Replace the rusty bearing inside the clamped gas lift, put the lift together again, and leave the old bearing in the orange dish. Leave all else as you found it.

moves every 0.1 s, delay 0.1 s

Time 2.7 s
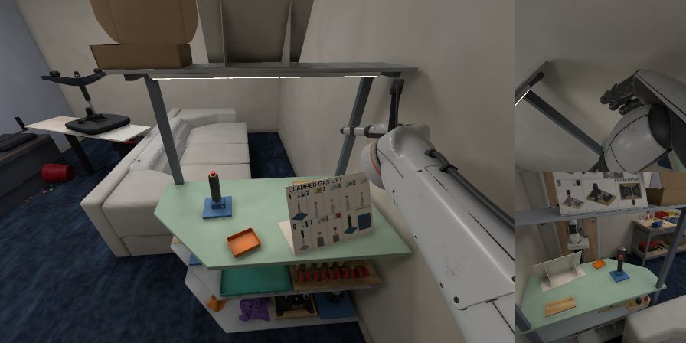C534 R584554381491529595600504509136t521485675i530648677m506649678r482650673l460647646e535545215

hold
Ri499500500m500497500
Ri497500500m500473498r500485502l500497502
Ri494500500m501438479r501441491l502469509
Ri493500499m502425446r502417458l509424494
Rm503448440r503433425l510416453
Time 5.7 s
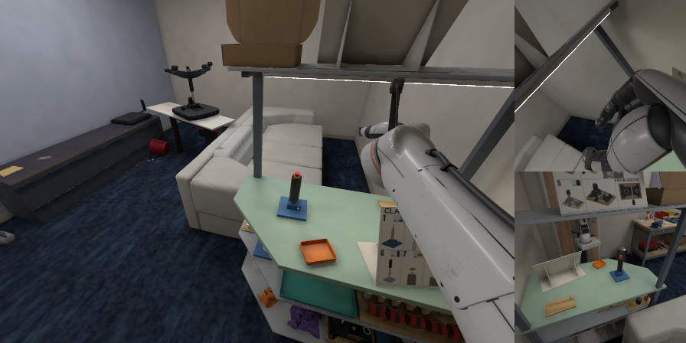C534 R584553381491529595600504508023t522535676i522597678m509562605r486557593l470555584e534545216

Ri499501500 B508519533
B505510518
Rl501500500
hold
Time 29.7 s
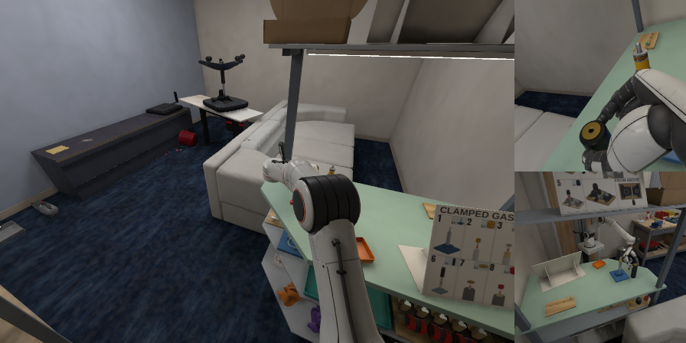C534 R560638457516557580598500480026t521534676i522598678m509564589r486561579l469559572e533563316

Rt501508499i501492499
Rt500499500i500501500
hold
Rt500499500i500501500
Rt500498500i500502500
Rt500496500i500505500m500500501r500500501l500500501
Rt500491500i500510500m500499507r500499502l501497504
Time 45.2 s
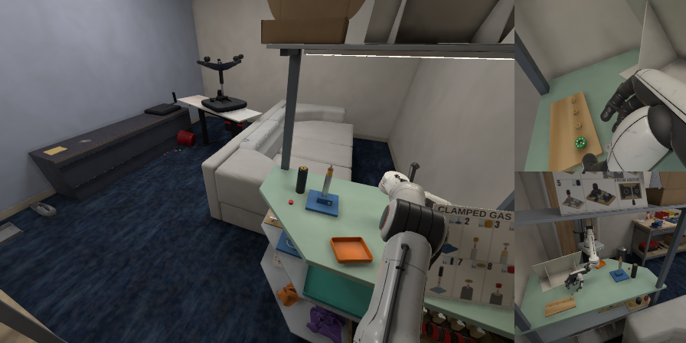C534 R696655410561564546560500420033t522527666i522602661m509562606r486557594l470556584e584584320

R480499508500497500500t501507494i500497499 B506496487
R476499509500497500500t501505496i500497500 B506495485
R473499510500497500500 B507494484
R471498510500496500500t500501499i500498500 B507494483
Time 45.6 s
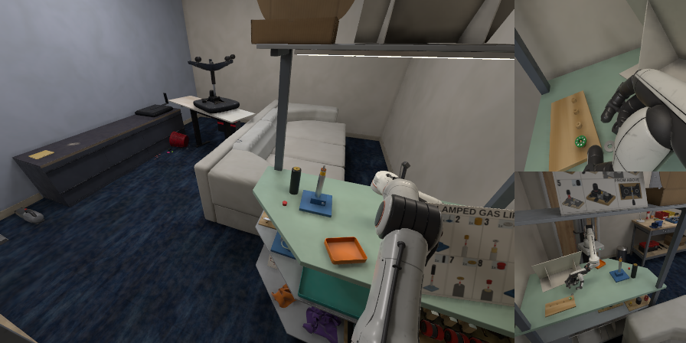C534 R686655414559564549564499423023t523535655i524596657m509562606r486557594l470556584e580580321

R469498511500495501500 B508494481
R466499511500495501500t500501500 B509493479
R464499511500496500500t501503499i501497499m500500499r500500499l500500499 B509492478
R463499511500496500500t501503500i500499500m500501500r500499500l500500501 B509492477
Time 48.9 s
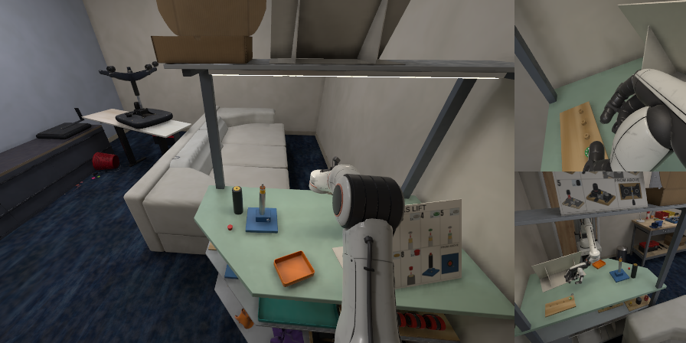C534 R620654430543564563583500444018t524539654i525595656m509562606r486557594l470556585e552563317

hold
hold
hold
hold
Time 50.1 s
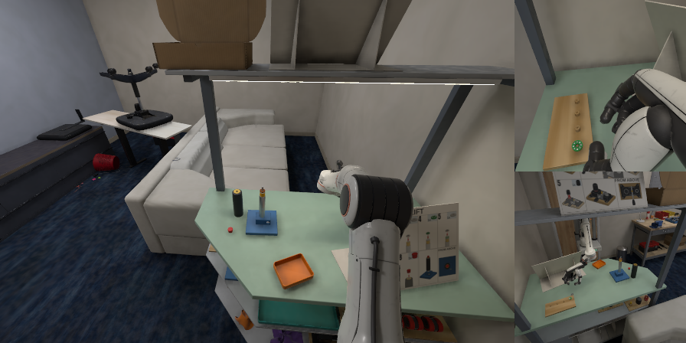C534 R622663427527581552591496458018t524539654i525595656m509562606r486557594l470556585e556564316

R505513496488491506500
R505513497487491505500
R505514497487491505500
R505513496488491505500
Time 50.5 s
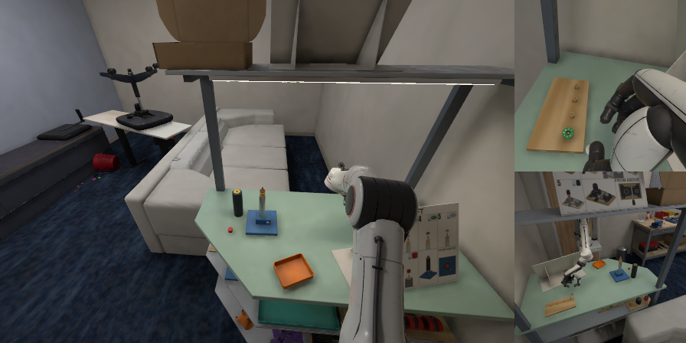C534 R623671425513592536596497473018t524539654i525595656m509562606r486557594l469556585e560566318

R504512497489491505500
R503510497491493504500
R503507498493495503500
R501505498496497502500
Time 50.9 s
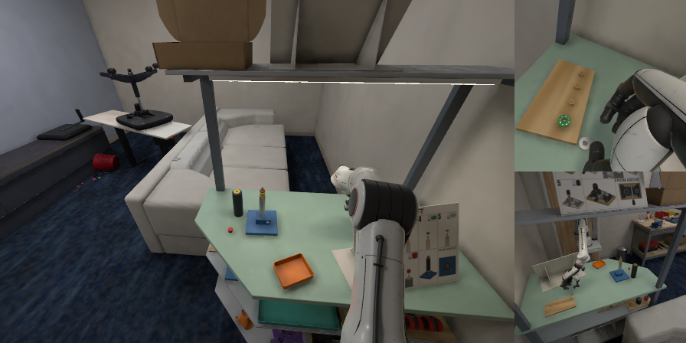C534 R624676424505597523599499483018t524539654i525595656m509562606r486557594l469556585e563569319

R500501499498498501500
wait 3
R500499499
hold
R501499499
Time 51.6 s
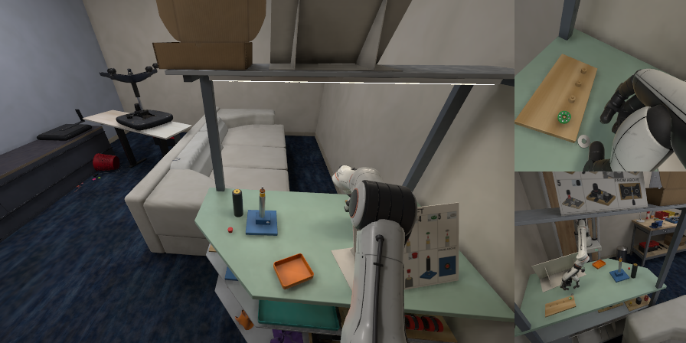C534 R625677423503598520599500486018t524539654i525595656m509562606r486557594l470556585e564571320

hold
hold
hold
R501509502
R502519505
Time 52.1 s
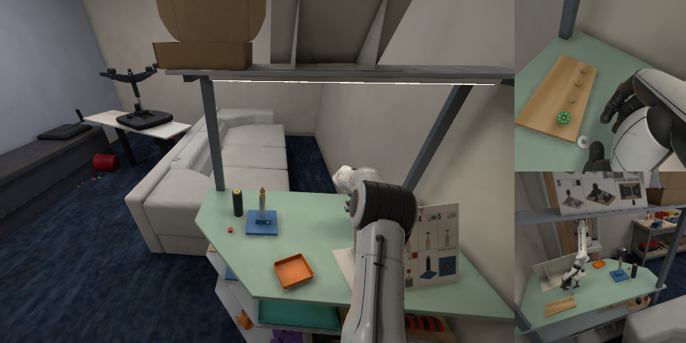C534 R625677423503598520599500486018t524539654i525595656m509562606r486557594l469556585e564571320

R501525506
R501522505
R500517502
R500509500
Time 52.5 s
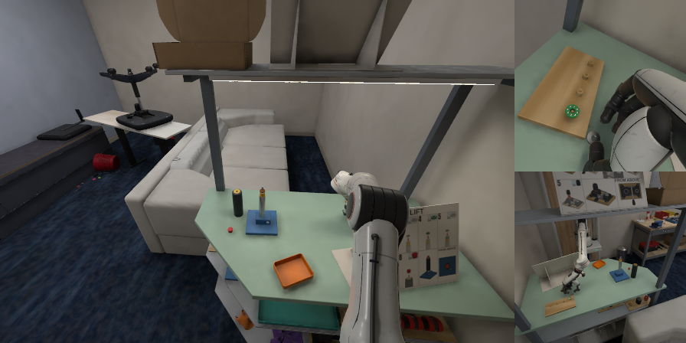C534 R625687426503598520599500486018t524539654i525595656m509562606r486557594l470556585e565577325

hold
hold
hold
hold
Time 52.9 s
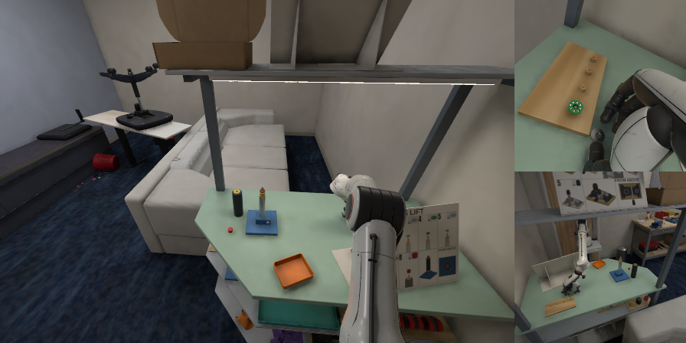C534 R626690426503598520599500486018t524539654i525595656m509562606r486557594l470556585e565578325

hold
R500500499
R500501499
R500502499
hold
R499501499
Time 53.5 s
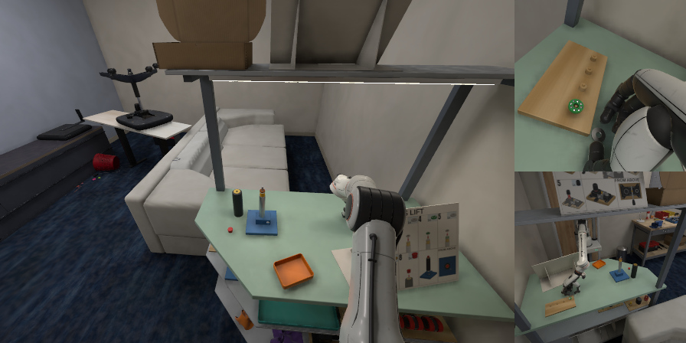C534 R626691426503598520599500486018t524539654i525595656m509562606r486557594l470556585e565579326

R499501499
R500501499
R500501499
Ri499500501
Rt500500501
R500502499
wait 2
Rt500505500i500495500
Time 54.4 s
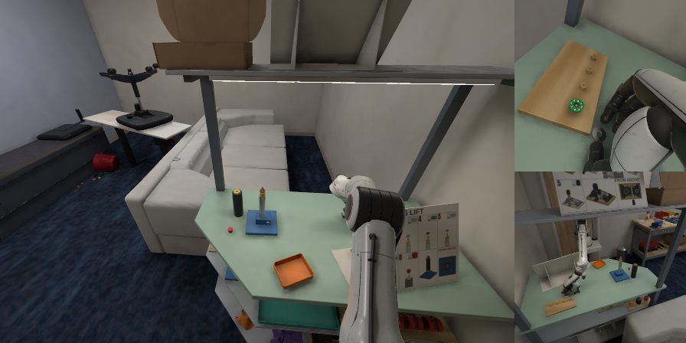C534 R626691426503598521599500486018t524539654i524594656m509562606r486557594l470556585e565579326

R500501499
hold
Ri500496500
R499501499i500496500
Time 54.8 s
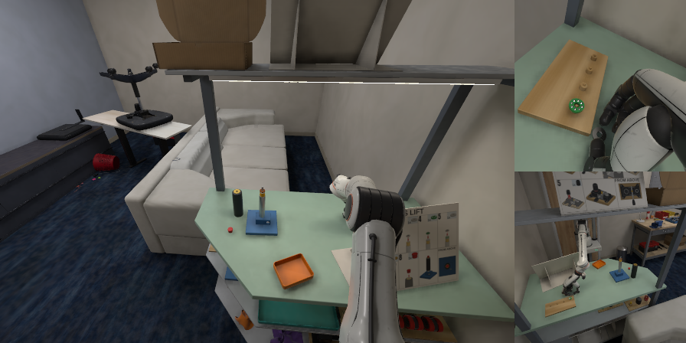C534 R626691426503598520599500486010t524544654i525590656m509562606r486557594l470556585e565579326

Rt500502500i500496500
Rt500503500i500496500
Rt500503501i500496501
Rt500503501i500496501
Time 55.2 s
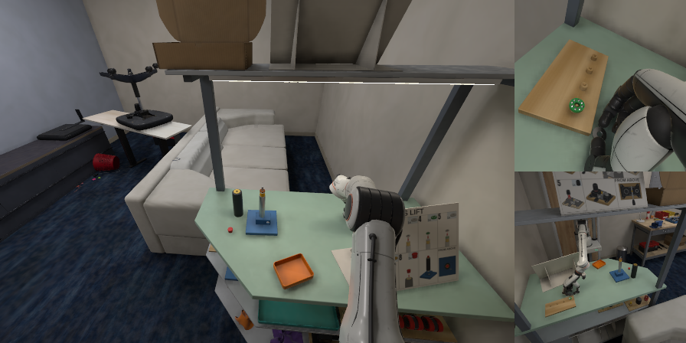C534 R626691426503598520599500486006t524546654i525586656m509562605r486557594l470556585e565579326

R500502498t500503500i500499500
Rt500500499i500498499m500500499r500500499l501500499
R500502498t501502498i501497498m500500496r500500496l501500496
Rm500499495
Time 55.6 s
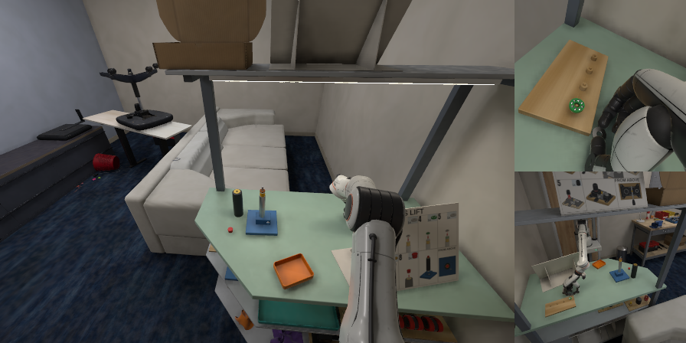C534 R626691426503598521599500486005t524547654i525585656m509562605r486557593l470556584e565579326

Rt500504499i500496499m500500495r500500496l501501496
Rm500500495r500500496l501501496
R499501499
Rm500500496r500501496l500501497
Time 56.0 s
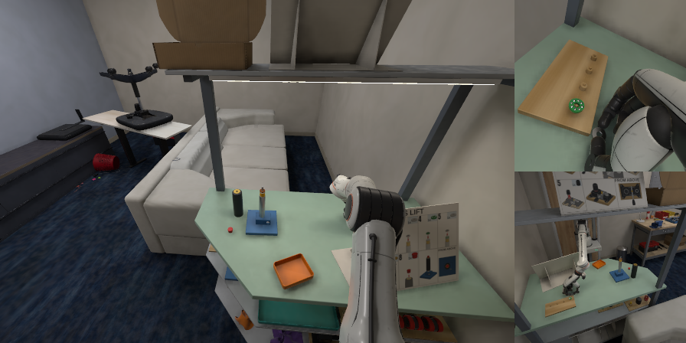C534 R626691426503598521599500486005t524546654i525584656m509561598r486557587l470557578e565579326

Rm500500496r500501496l500501497
hold
Rm500501497r499501498l500501498
hold
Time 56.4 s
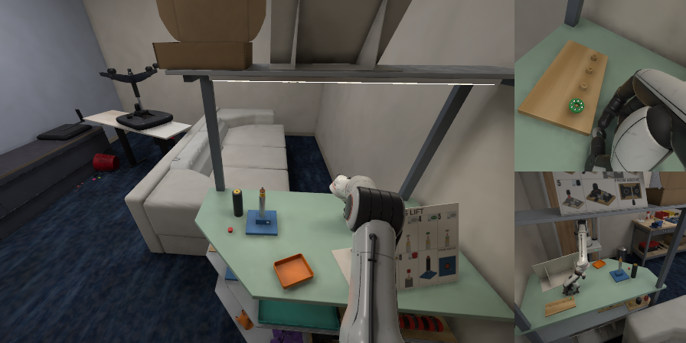C534 R626691426503598521599500486005t524546654i525584656m509562593r486558583l470558575e565579326

Rm500502499r499502498
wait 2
R500497499
R500494499
R500490498t501503499i501497498r500501500
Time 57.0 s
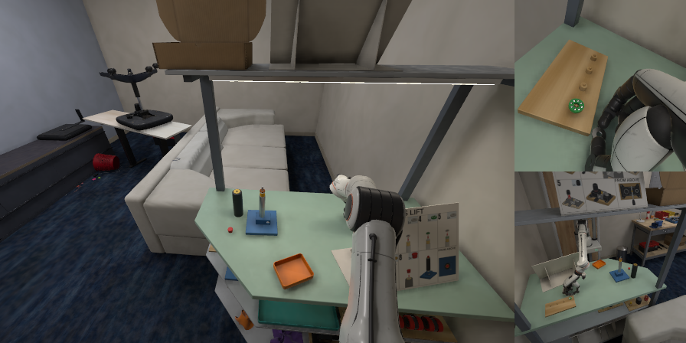C534 R626690426503598520599500486006t524547654i525584657m509564592r485559582l469559574e565579325

R499488498t501502500i501498499m500499501r500500501l501499501
R499487497t501502499m500499503r500500502l501499502
R499486497i500498499m500499503r500499503l501499503
R500484497t500503499i500497499m500500503
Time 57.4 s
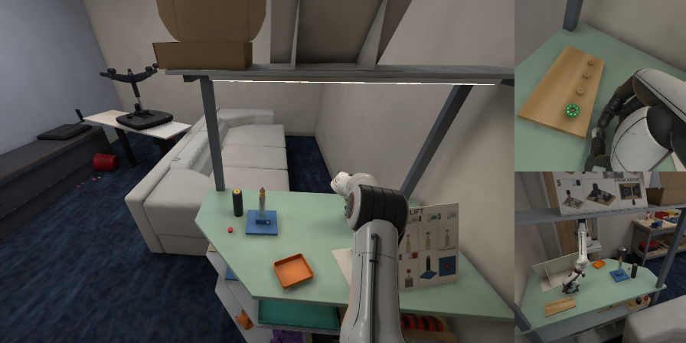C534 R625686425503598520599500486005t525546655i526584657m509563594r486559583l470558576e565576324

R499486496
R499492497
hold
hold
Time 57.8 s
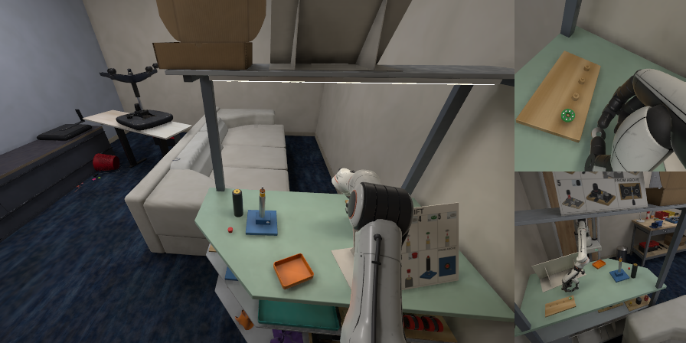C534 R625681425503598520599500486005t524547655i526584657m509563596r486559585l470557577e564573322

hold
R500491499
R502484501
R506482510500501500500
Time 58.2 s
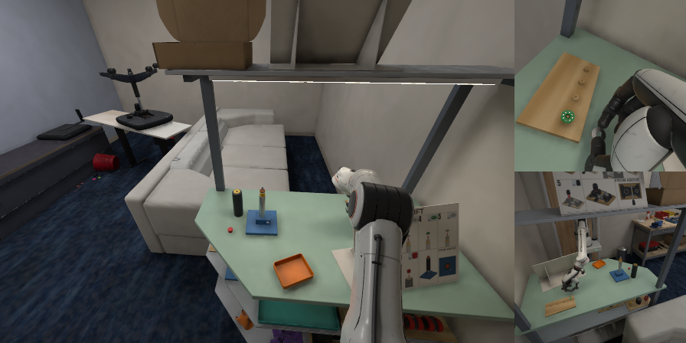C534 R625679425503598521599500486005t524547655i526584657m509563596r486559585l470557577e564573322

R510486517500502500500
R511490519
R509494514500501500500
R505496508
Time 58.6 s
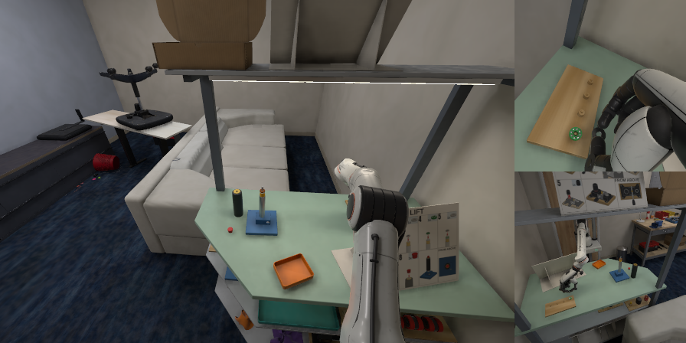C534 R629674432503598520599500484005t524547655i526584657m509563596r486559585l470557577e566577325

Rt501504499
Rm500500499l500500499
Rt500503499l501500500
R500500500m500500501
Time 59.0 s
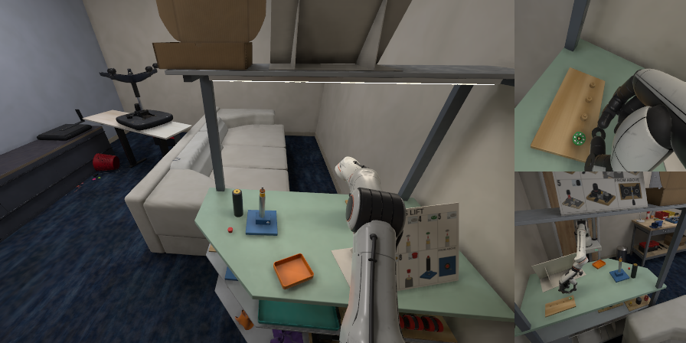C534 R630673433503598520599500483005t524547655i525584657m509563595r486559585l470557577e566580326

R501504503l500500501
R501508507r500500501
R502513510
R502514511501500499500
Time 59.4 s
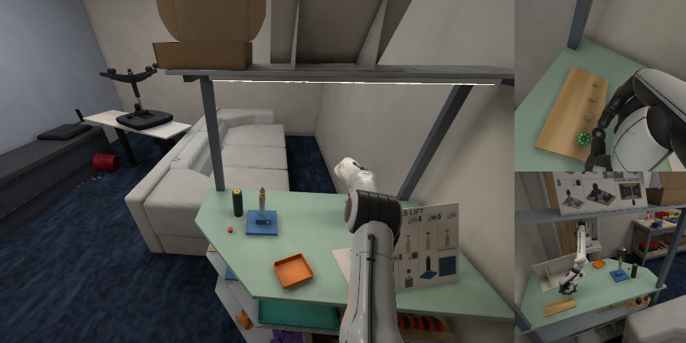C534 R631677436503598520599500483005t524547655i525584657m509563596r486559586l469557578e567585329

R502512508
R501508504
R500504501
hold
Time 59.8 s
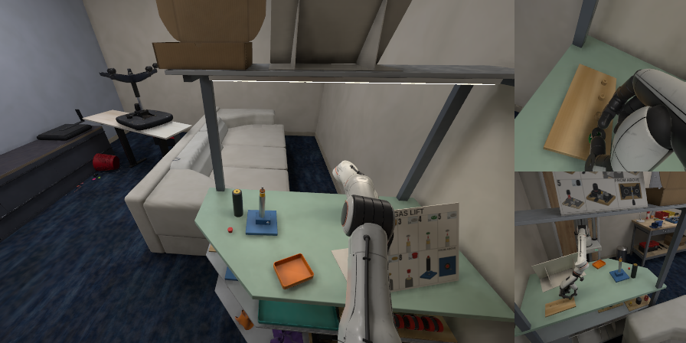C534 R631681439504598520599500483005t524547655i525584657m509563596r486559586l469557578e567590331

hold
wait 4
R500500498
R500501498
R500502499
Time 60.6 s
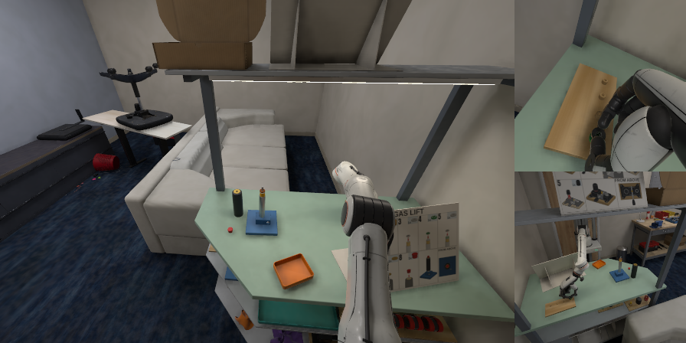C534 R631682439504598521599500483005t524547655i525584657m509563596r486559586l469557578e567590331

R500503499
R499504499
R499503499
hold
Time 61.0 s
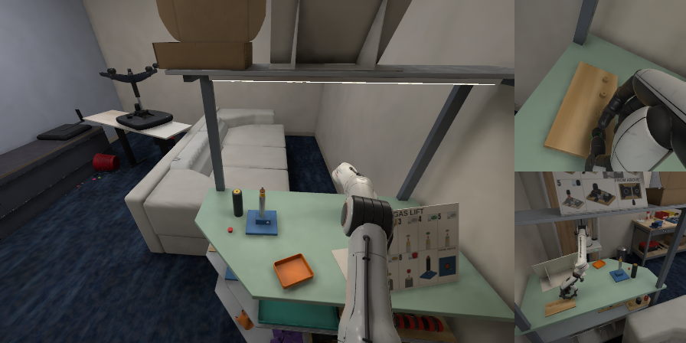C534 R631684439504598521599500483005t524547655i525584657m509563596r486559586l469557578e568590331

R500499499
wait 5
Rt500502499i500498499
Rt500501500i500499500
Rt500499500i500501500
Rt500498500i500502500
Rt500497500i500503500
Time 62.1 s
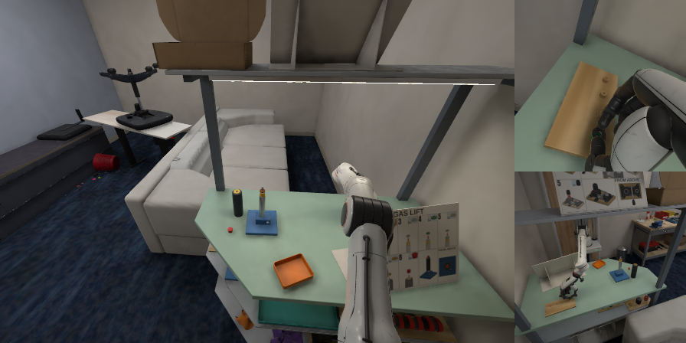C534 R631684439504598521599500483006t524546655i525585657m509563597r486559586l469557578e568590331

Rt500496500i500503500
Rt500493500i499508500m500500502r500499502l500499502
Rt500494500i499508500m500499505r500500503
Rm500499506r500500503l500500502
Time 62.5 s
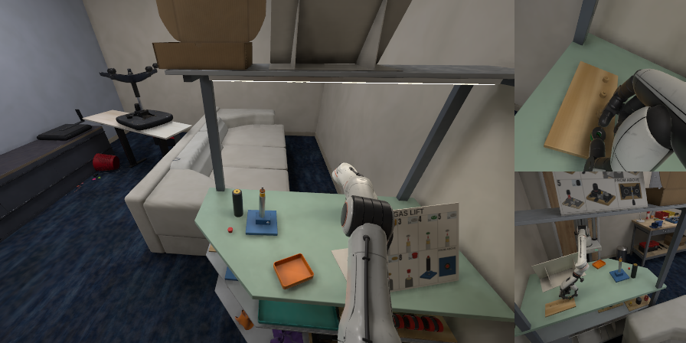C534 R631684439504598521599500483013t524542655i525589657m509563597r486558587l469557578e568590331

Rm500500505r500500503l501500502
Rm500500503r500500503l501500502
Ri500500499m500500502r500500503l501500502
Rl500500502
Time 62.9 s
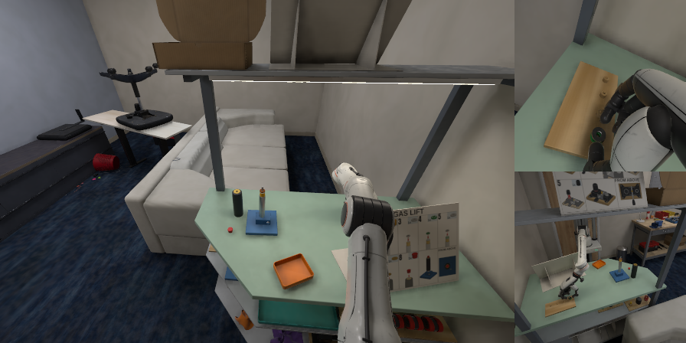C534 R631684439504598521599500483019t524538655i524595657m509562604r486558591l469556581e568590331

Rr500499502l500500502
Rm500500501
Rl501499501
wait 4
R499499499
hold
hold
hold
R498493493
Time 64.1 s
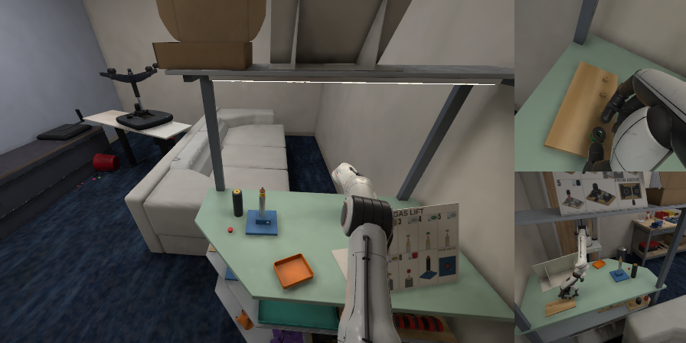C534 R631684439504598521599500483019t524538655i524595656m509562606r486557594l470555584e567590331

R497487488
R498480492
R500478498
R501482505
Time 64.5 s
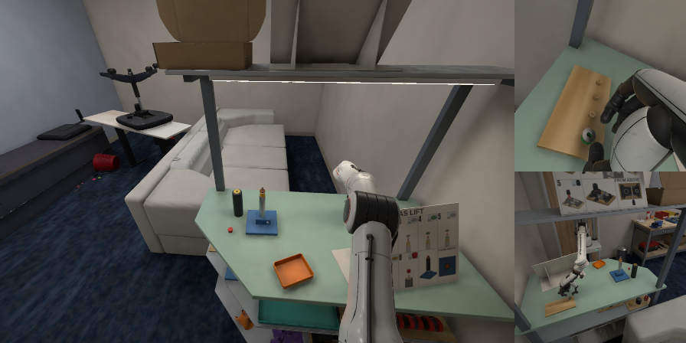C534 R631676436504598521599500483019t524538655i524595656m509562606r486557594l470555584e567584328

R502488508
R501495506
hold
hold
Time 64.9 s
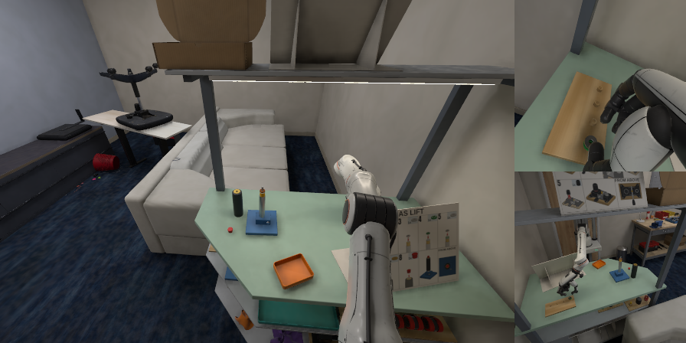C534 R631674438504598520599500483019t524538655i524595656m509562606r486557594l470555584e567586329

hold
Rt500499501i499502503
Rt500491511i497513514
Rt500474521i497532521
Rt498457519i498543515
